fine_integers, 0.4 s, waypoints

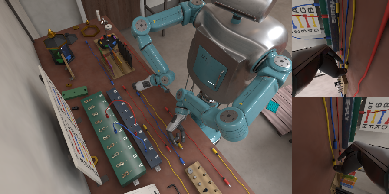R 459 -207 26, 1 -77 -64, 100 -2 3, 9, tips 15 29 124, 15 64 126, 7 43 74. L 462 208 26, 5 77 -64, -100 4 -3, 10, tips 15 -29 124, 15 -65 125, 7 -43 74. Base. Camera 753 401 890, -28 -48 -83, -85 52 -2
45857,-20727,2576,17241,16667,-7689,939,1531,2940,12415,1550,6437,12563,658,4322,7416,46175,20835,2573,-16688,17053,7476,995,1539,-2892,12399,1530,-6459,12548,664,-4317,7429,0,0,0

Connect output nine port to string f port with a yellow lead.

45825,-20675,1291,17174,16700,-7857,998,1569,2986,12417,1588,6422,12486,654,4328,7432,46198,20860,1254,-16567,17209,7563,1002,1537,-2966,12400,1520,-6490,12544,656,-4342,7370,-54,-42,-2
